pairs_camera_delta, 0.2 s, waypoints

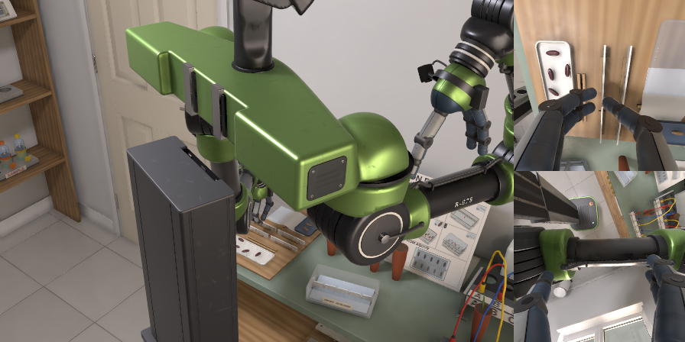R 298 -24 937, 0 85 53, 85 -28 45, 126, tips 0 -75 146, 12 74 147, -12 74 147. L 12 158 1987, -4 88 48, 66 -33 67, 8, tips 0 13 145, 12 -12 147, -12 -12 147. Base. Camera 2128, 0 -84 -54

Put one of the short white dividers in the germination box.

R: position x=+0 y=+0 z=+0 | L: position x=-3 y=-5 z=+8 rotation rx=+0.5 ry=-3.4 rz=-1.2 thumb thumb_x=+0 thumb_y=-1 thumb_z=+0 index index_x=+0 index_y=+0 index_z=+0 middle middle_x=+0 middle_y=+0 middle_z=+0 | base forward=+0 left=+0 turn_left=+0.0
